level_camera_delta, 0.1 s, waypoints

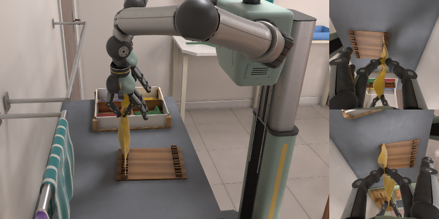R -135 520 1235, 0 99 -10, 100 0 1, 0, tips 0 -9 145, 23 89 140, 0 5 148, -23 89 140. L -128 528 1046, 0 99 12, -100 1 -5, 0, tips 0 11 146, 23 -78 145, 0 -7 149, -23 -79 145. Base. Camera 800, 1 44 90, 100 -3 0

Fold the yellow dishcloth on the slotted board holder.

R501502499499497500500t500511495i500502499m500483491r500500500 L500500499498500500499t500488495i500500500m500519491r500500500 B500500500
